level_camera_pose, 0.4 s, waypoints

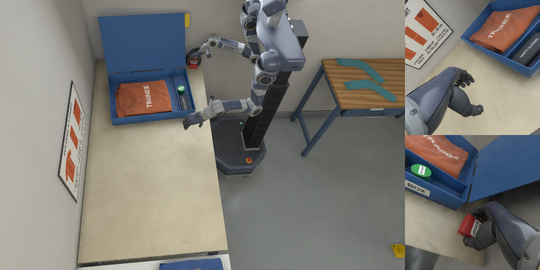R 93 1594 1588, 0 100 0, -100 0 0, 50, tips 16 16 124, 21 82 125, 4 81 125, -12 81 122, -27 80 109. L 96 1535 1040, 0 100 0, 100 0 -6, 63, tips 15 -8 125, 21 -86 126, 4 -85 126, -13 -86 122, -28 -88 109. Base. Camera 2462, 8 84 53, 100 -10 0
R523899647500600500400500500050t500500500i500500500m500500500r500500500l500500500 L524884510500600500600500494063t500500500i500500500m500500500r500500500l500500500 B500500500

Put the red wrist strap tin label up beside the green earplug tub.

R525889635500600500410500543035t499529493i500484498m500491498r500496499l500498500 Lm500499500
